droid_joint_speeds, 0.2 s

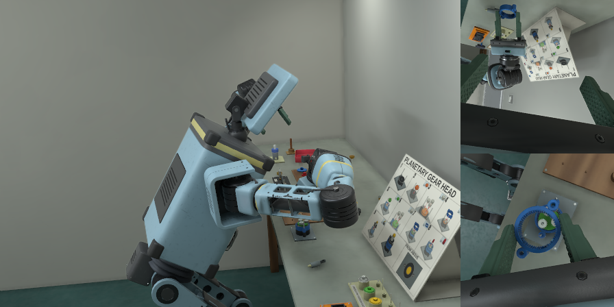R joints 127 54 -84 134 -62 70 -37, 331 -110 935, -23 47 -85, 91 41 -1, 51. L joints 118 58 -26 136 119 -81 13, 325 152 1154, 29 -73 -62, 95 29 12, 110. Torso joints 327. Base. Camera -234 -1737 1645, 18 94 -29, 97 -22 -8

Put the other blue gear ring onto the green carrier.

[-0.23, -0.35, -0.20, -0.19, -0.18, -0.05, -0.47, 0.63, -0.01, 0.00, 0.00, 0.01, -0.01, 0.01, 0.00, 0.00, 0.005, 0.000, 0.000, 0.00]
